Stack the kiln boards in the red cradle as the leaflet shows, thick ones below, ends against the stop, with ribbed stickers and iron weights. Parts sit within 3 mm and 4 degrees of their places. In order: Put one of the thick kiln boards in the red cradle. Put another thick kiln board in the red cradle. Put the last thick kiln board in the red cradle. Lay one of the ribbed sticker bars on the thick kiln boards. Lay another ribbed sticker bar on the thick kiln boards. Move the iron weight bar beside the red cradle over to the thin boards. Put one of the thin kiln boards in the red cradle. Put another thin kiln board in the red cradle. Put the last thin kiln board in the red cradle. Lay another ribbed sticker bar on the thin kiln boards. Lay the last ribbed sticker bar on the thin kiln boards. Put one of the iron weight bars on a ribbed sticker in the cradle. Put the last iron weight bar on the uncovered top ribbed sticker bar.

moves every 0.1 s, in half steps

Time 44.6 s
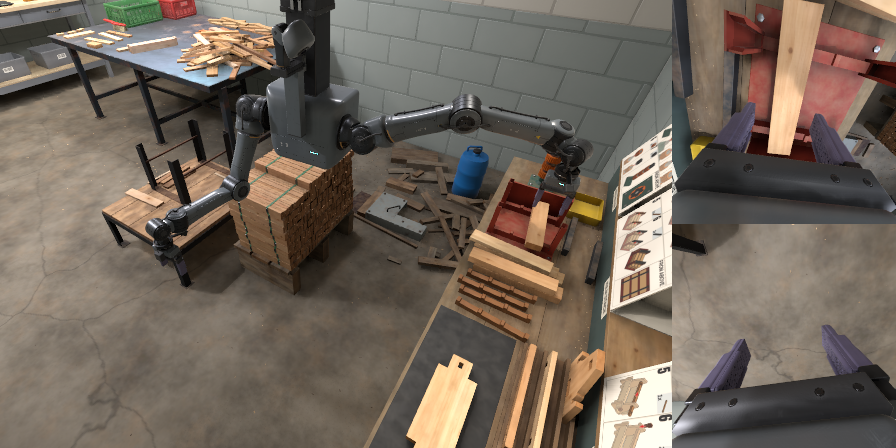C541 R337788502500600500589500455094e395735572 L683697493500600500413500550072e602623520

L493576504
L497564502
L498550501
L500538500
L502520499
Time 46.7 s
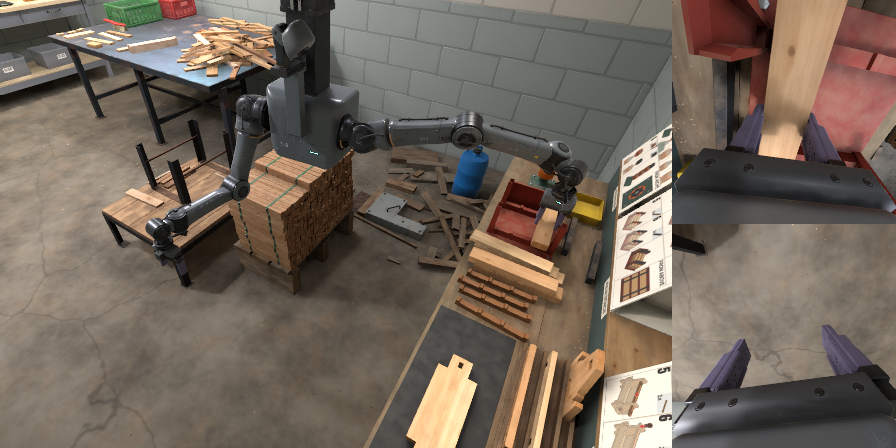C541 R337788502500600500589500455094e395735572 L688712491500600500415500553049e607637520

L513516499
L507516503
L505510504
hold
hold
hold
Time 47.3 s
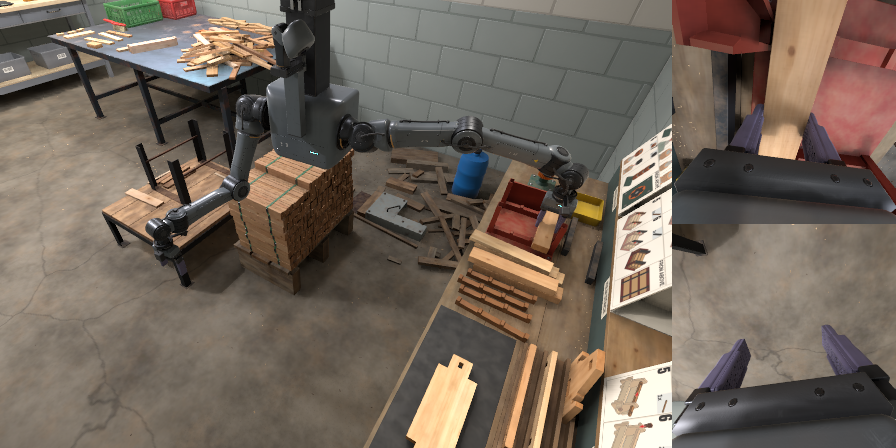C541 R337788502500600500589500455094e395735572 L689715492500600500416500554049e608641520

hold
hold
L500502500500500500514
L500502500500500500513
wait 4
L500486500
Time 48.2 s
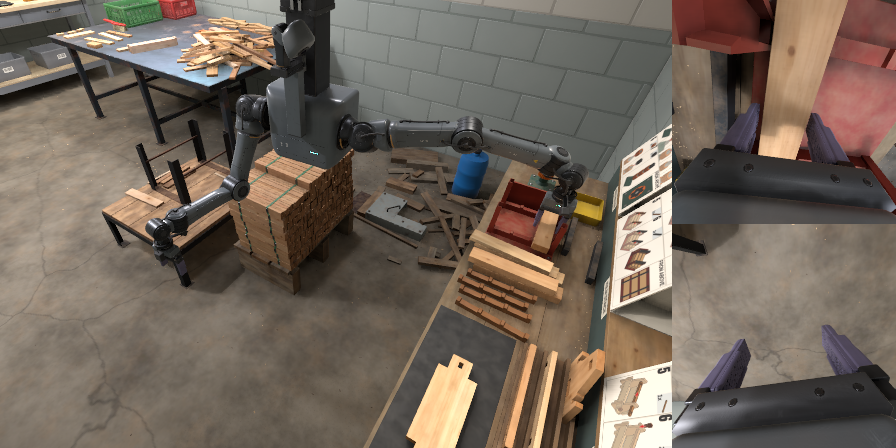C541 R337788502500600500589500455094e395735572 L689715492500600500416500554062e608641520

L500464500
L500438496500496500500
L494418490500492500500
L485410476500482500500
L476416461500470500500
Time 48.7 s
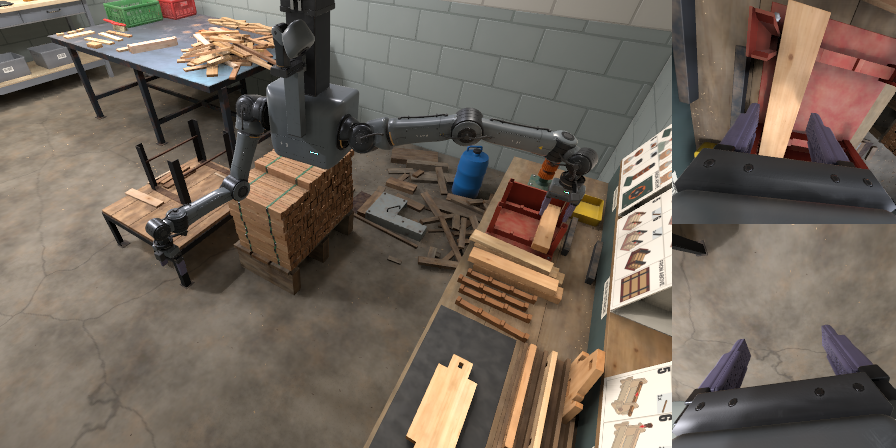C541 R337788502500600500589500455094e395735572 L688698489501600500412501547062e606633520

L466436446500460500500
L460460436498452501500
L455480429498448501510
L456492426500446500500
L456498426500446500500
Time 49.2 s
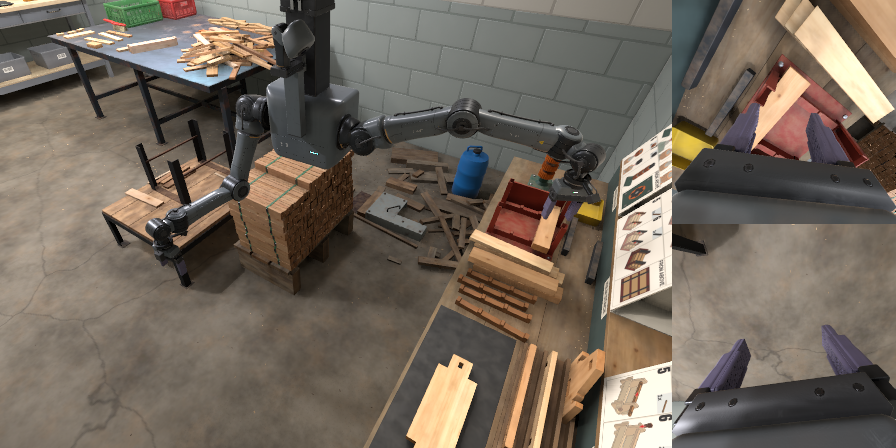C541 R337788502500600500589500455094e395735572 L677687471501600500400501504062e598622512

L454502427498446501500
L454500427498446501500
L457500428500444500500
L457500428500444500500
L456500426500446500500
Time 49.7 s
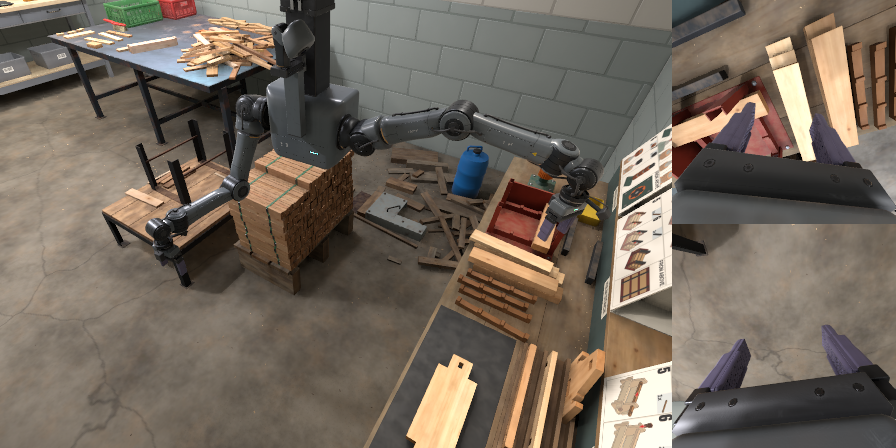C541 R337788502500600500589500455094e395735572 L665688451500600500412500453072e591620502

L456500426500446500500
L455500429500446500500
L461500437498454501500
L472500451498466501500
L485500472500478500500
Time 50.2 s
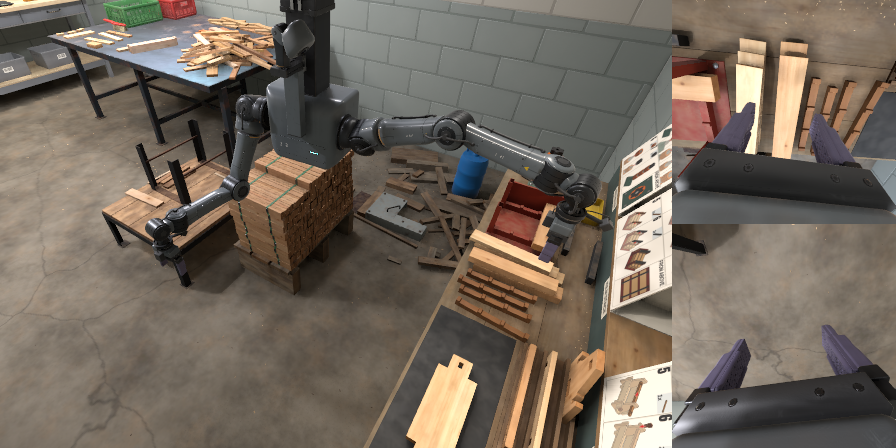C541 R337788502500600500589500455094e395735572 L654688433500600500441500419072e586624493

L494500490
hold
hold
L478516514
L456538528
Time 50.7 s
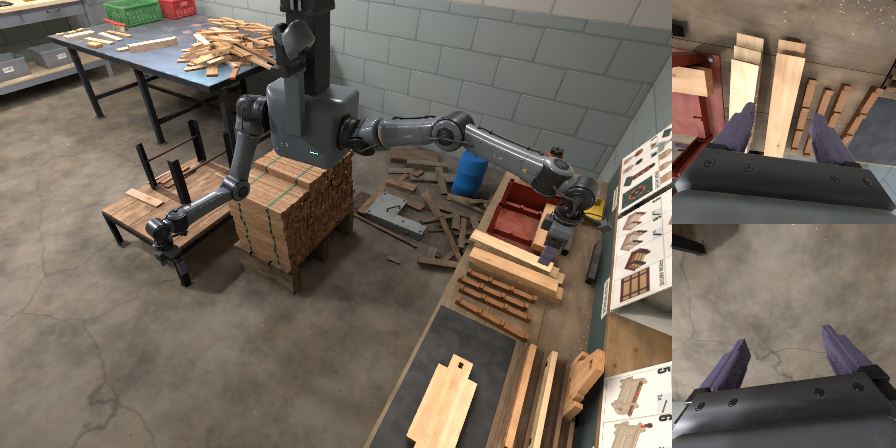C541 R338788502500600500589500455094e395735572 L652689433500600500444500417072e585621493

L445558537500498500500
L447574536
L462582526500498500500
L480582513
L492570505
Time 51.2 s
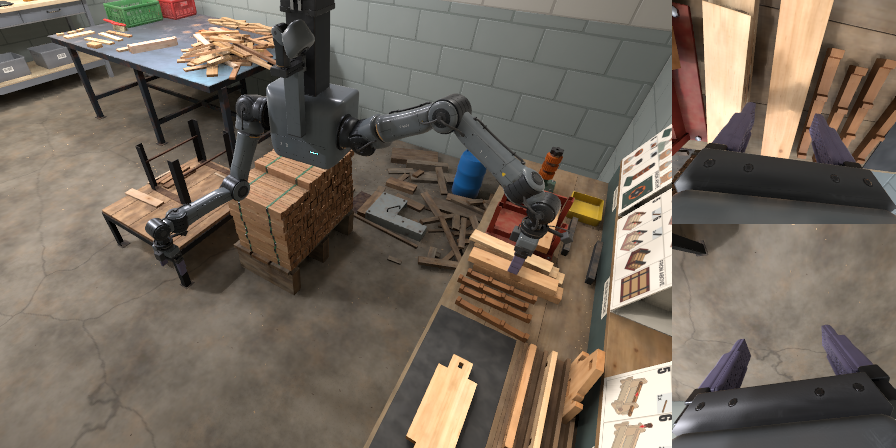C541 R337788502500600500589500455094e395735572 L640709440500600500446500416072e582613496

L498552501
L500526500
hold
hold
hold
L500500500
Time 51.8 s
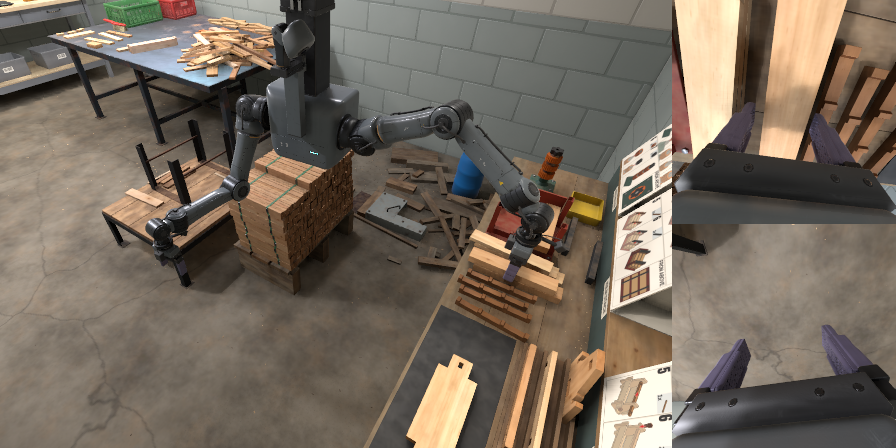C541 R337788502500600500589500455094e395735572 L640716441500600500446500416072e583616495

L500500500500500500460
L500500500500500500460
L500500500500500500460
hold
L500500500500500500460
L500500500500500500460
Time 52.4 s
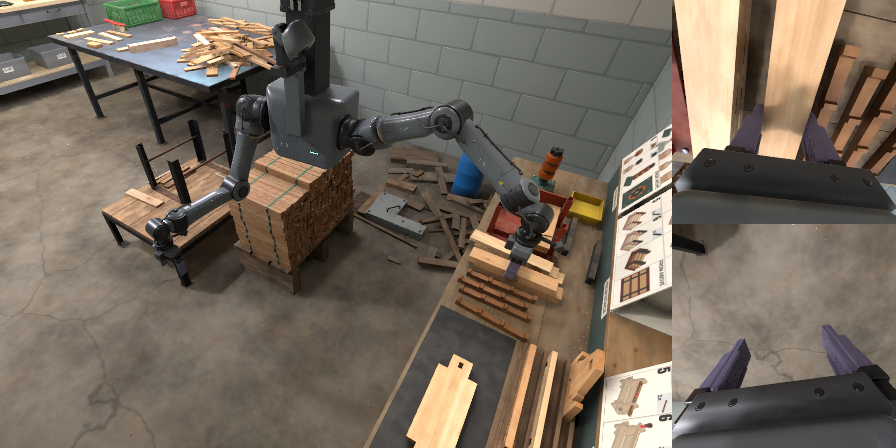C541 R337788502500600500589500455094e395735572 L640716441500600500446500416049e583616495

L500500500500500500490
L500500500500500500490
L500488500500500500490
L501466502
L504436507500506500500
L508414516500512500500
L514406529500522500500
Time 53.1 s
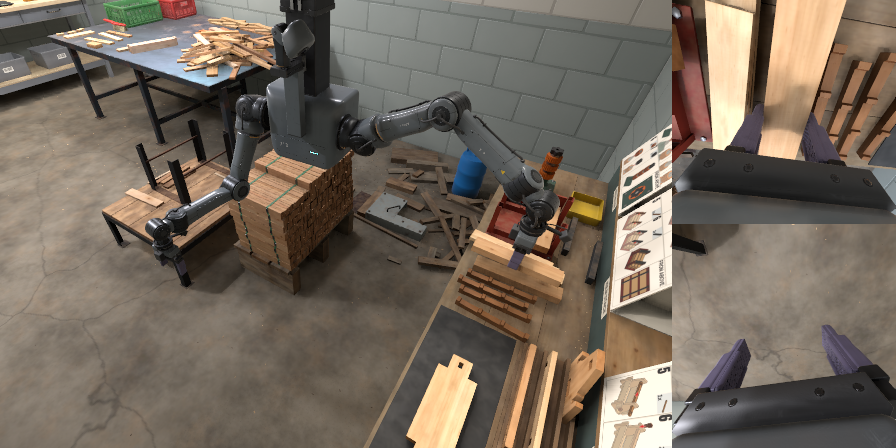C541 R337788502500600500589500455094e395735572 L641704443500600500442500419049e581610498

L518412543500532500500
L520426558500540500500
L526440571500546500500
L529454576501552502500
L530468578503554501500
